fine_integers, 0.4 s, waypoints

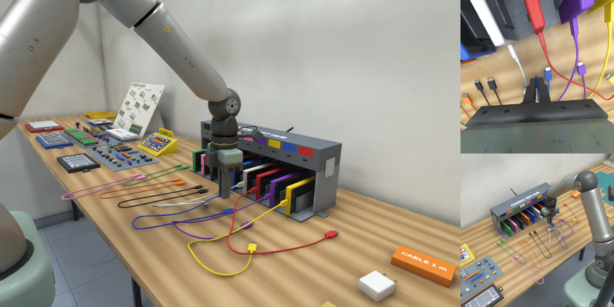R 525 -69 44, 0 0 -100, -26 -97 0, 6. Base. Camera 89 -596 344, 63 73 -28, 76 -65 1
52540,-6944,4446,-31140,4070,-5,583,0,0,0

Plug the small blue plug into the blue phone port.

55376,-2678,6872,-31379,1046,-1,1,0,9,1
